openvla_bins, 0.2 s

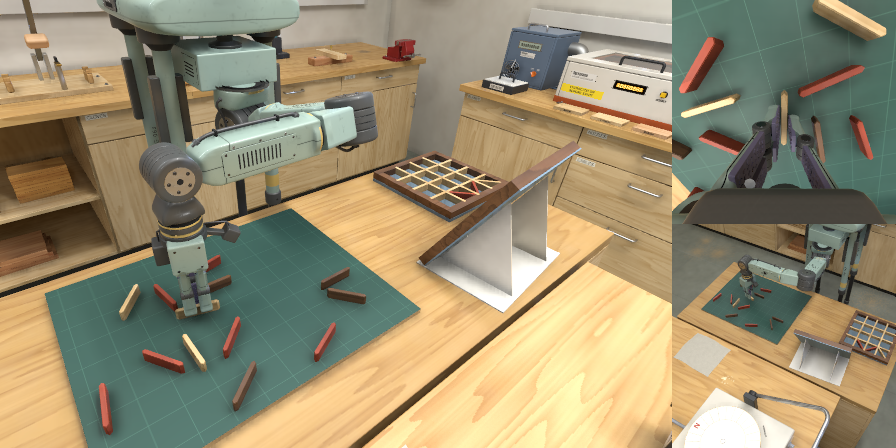R -242 132 703, -4 83 55, -40 -52 76, 11. Base. Camera 548, 4 -84 -55

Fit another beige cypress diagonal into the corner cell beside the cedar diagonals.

128 128 128 128 129 129 1 128 128 128
